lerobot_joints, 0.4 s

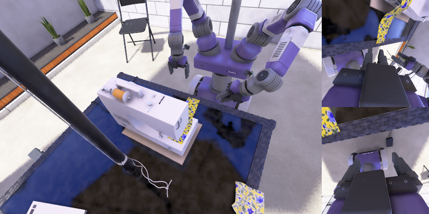R joints -13 17 -6 116 -23 52 23, 395 -168 801, 0 0 -100, 0 -100 0, 94. L joints 14 32 11 89 19 60 -13, 510 121 834, 4 -67 -74, 2 -74 67, 19. Torso joints 15. Camera 1037 217 1477, -44 -42 -79, -51 85 -17
{"right_j1.pos": -12.6, "right_j2.pos": 16.8, "right_j3.pos": -5.6, "right_j4.pos": 116.4, "right_j5.pos": -23.5, "right_j6.pos": 51.9, "right_j7.pos": 22.6, "right_grip.pos": 100, "left_j1.pos": 14.1, "left_j2.pos": 32.3, "left_j3.pos": 10.6, "left_j4.pos": 89.0, "left_j5.pos": 19.3, "left_j6.pos": 60.2, "left_j7.pos": -13.3, "left_grip.pos": 21, "t1.pos": 14.7}

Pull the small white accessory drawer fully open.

{"right_j1.pos": -12.6, "right_j2.pos": 16.8, "right_j3.pos": -5.6, "right_j4.pos": 116.4, "right_j5.pos": -23.5, "right_j6.pos": 51.9, "right_j7.pos": 22.6, "right_grip.pos": 100, "left_j1.pos": 22.4, "left_j2.pos": 44.6, "left_j3.pos": 17.0, "left_j4.pos": 77.9, "left_j5.pos": 31.3, "left_j6.pos": 65.3, "left_j7.pos": -22.1, "left_grip.pos": 21, "t1.pos": 14.7}
